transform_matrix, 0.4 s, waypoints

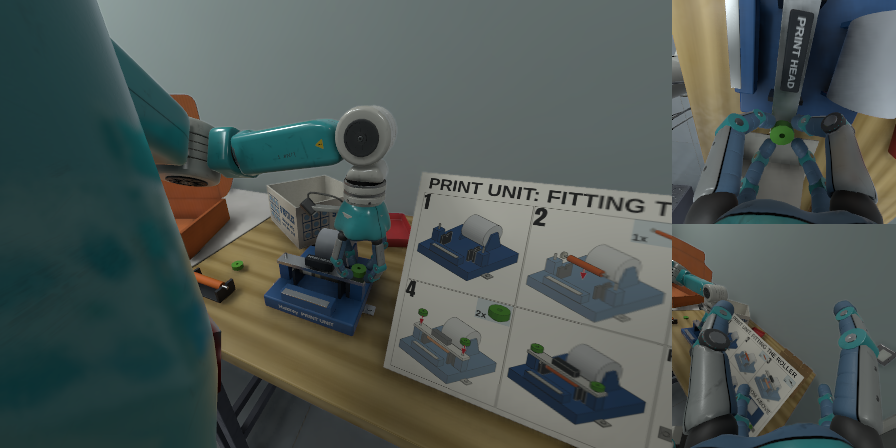R 431 -167 422, 40 91 -7, 85 -40 -36, 126, tips 0 -73 123, 72 0 123, 0 72 123, -72 0 123. L 343 298 89, 1 1 -100, 9 100 1, 29, tips 0 20 121, 21 0 122, 0 -22 123, -21 0 122. Base. Head 54 27. Camera 130 74 333, 52 72 -46, 81 -59 0
right matrix: 0.356 0.846 0.398 0.431 -0.083 -0.395 0.915 -0.167 0.931 -0.358 -0.070 0.422; gripper: 0.126; thumb: 0.000 -0.073 0.123; index: 0.072 0.000 0.123; middle: 0.000 0.072 0.123; ring: -0.072 0.000 0.123
left matrix: -0.996 0.086 0.009 0.343 0.086 0.996 0.005 0.298 -0.008 0.006 -1.000 0.089; gripper: 0.029; thumb: 0.000 0.020 0.121; index: 0.021 0.000 0.122; middle: 0.000 -0.022 0.123; ring: -0.021 0.000 0.122
base: 0.000 0.000 0.000
head: 0.944 0.476

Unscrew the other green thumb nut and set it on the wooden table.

right matrix: 0.355 0.846 0.398 0.430 -0.083 -0.395 0.915 -0.166 0.931 -0.357 -0.070 0.422
left matrix: -0.573 0.820 0.008 0.343 0.820 0.573 -0.003 0.298 -0.007 0.005 -1.000 0.090; gripper: 0.036; thumb: 0.000 0.024 0.123; index: 0.026 0.000 0.123; middle: 0.000 -0.025 0.123; ring: -0.026 0.000 0.123
head: 0.941 0.473
